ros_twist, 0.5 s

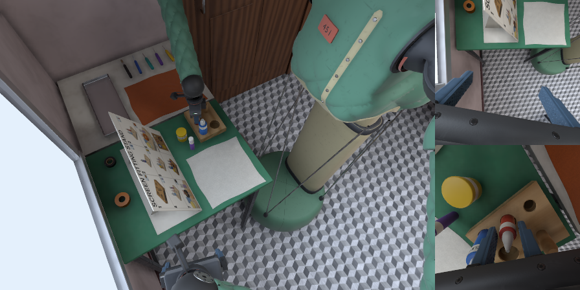R 438 -317 874, 0 0 -100, -42 -91 0, 35. L 714 244 1181, -10 -39 -91, -97 26 0, 110. Base. Camera 701 337 1880, -24 -42 -87, -87 49 0

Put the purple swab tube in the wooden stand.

right_twist: {linear: {x: 0.049, y: 0.063, z: 0.131}, angular: {x: 0.00, y: 0.00, z: 0.00}}
right_gripper: {position: 0.035}
left_twist: {linear: {x: -0.002, y: -0.001, z: 0.001}, angular: {x: 0.00, y: 0.00, z: 0.00}}
left_gripper: {position: 0.110}
cmd_vel: {linear: {x: 0.000, y: 0.000}, angular: {z: 0.000}}
